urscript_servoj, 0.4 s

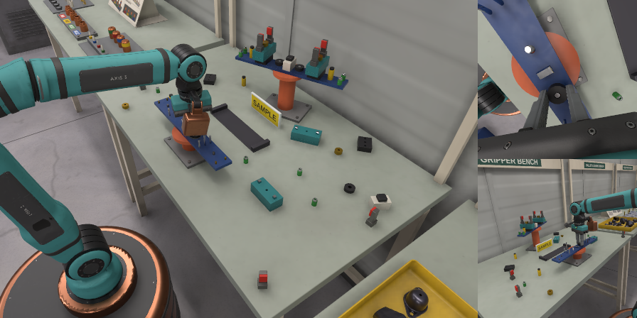R joints -7 -16 116 0 80 105, 483 54 102, 0 0 -100, 99 -13 0, 29. Base. Camera 221 -806 787, 32 67 -67, 90 -44 0
servoj([-0.1289, -0.2879, 2.0257, -0.0030, 1.3991, 1.8319])
rq_move(188)
set_base([0.000, 0.000, 0.0000])

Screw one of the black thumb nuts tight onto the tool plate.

servoj([-0.1317, -0.2882, 2.0252, -0.0051, 1.4021, 2.5128])
rq_move(195)
set_base([0.000, 0.000, 0.0001])
